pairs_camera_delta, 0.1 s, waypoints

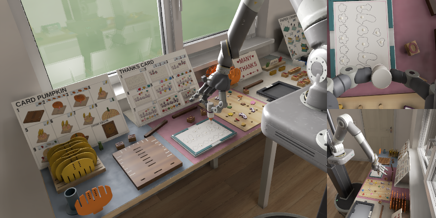R 213 0 1164, -25 91 33, -45 -41 79, 25, tips 0 -27 157, 30 109 170, 0 22 160, -30 109 170. Base. Camera 701, -10 -86 -51

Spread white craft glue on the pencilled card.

position x=-1 y=-7 z=-4 rotation rx=+0.5 ry=+0.3 rz=+0.1 grip=-15 thumb thumb_x=+0 thumb_y=+3 thumb_z=-1 index index_x=+0 index_y=+2 index_z=-2 middle middle_x=+0 middle_y=-6 middle_z=-3 ring ring_x=+0 ring_y=+2 ring_z=-2 | base forward=+0 left=+0 turn_left=+0.0
